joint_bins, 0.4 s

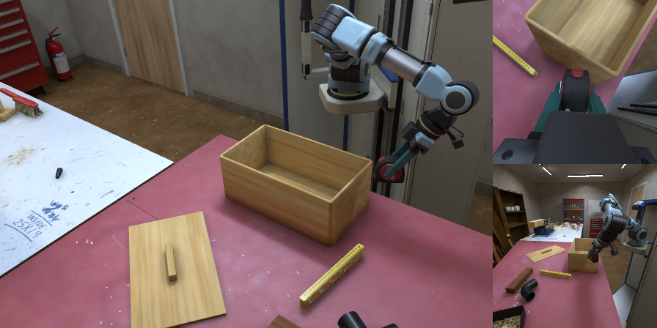R joints 30 52 65 89 115 -100 -29, 696 -172 189, -16 -52 -84, -96 29 0, 32. Torso joints 741. Camera 1619 -560 896, -82 3 -57, 9 99 -8

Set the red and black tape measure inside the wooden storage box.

156 96 122 145 155 133 126 2 128
